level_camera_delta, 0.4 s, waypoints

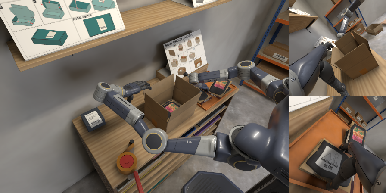R 415 909 961, 3 100 2, 82 -3 57, 96, tips 15 -24 117, 21 112 122, 4 109 124, -13 110 120, -28 104 103. L -29 649 635, 29 93 23, -72 37 -58, 96, tips 15 36 106, 21 -129 107, 4 -130 108, -12 -131 104, -31 -125 83. Base. Camera 932, 0 70 71, 100 0 0

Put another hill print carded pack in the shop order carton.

R500444500499500502500t500519507i499485505m500495501r500499500l500499501 L500500501t500500500m500500500r499499500l500500500 B500500500
